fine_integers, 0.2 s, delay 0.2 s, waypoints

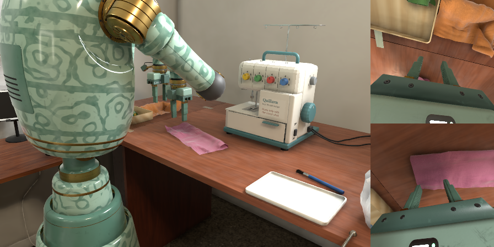R 428 2 68, 1 -2 -100, -5 -100 2, 55. L 475 181 101, -1 0 -100, 100 7 -1, 46. Base. Camera -355 -870 416, 65 69 -31, 73 -68 0
42800,167,6837,31216,-829,196,5489,47474,18144,10146,-21435,-22892,33,4563,0,0,0

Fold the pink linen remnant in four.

43983,2545,6332,31131,-2854,272,5489,48229,18778,9974,-24100,-20051,47,4563,-1,3,-2
